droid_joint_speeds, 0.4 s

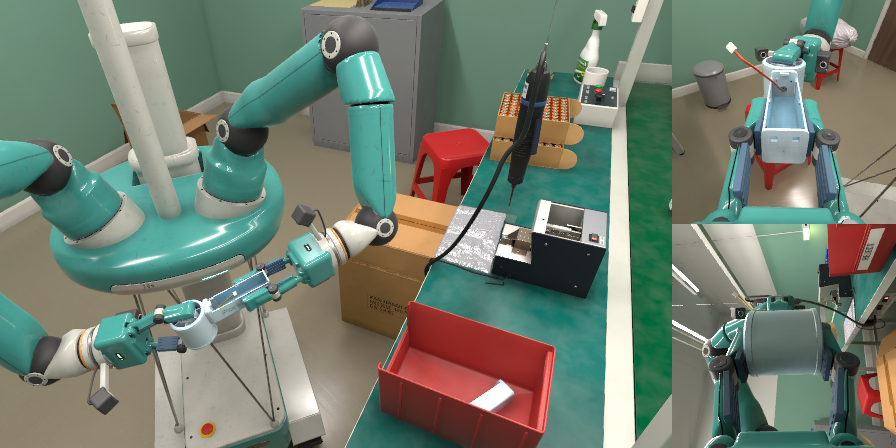R joints 6 59 115 93 78 -84, 468 43 191, 17 97 15, -3 15 -99, 52. L joints 25 37 115 63 71 25, 454 133 212, 16 -97 -17, -99 -16 0, 29. Torso joints 531. Camera 950 140 696, -76 22 -61, 31 95 -5

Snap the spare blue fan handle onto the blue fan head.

[0.00, 0.00, 0.00, 0.00, 0.00, 0.00, 0.55, 0.00, -0.01, 0.01, 0.00, -0.01, 0.00, 0.45, 0.000]
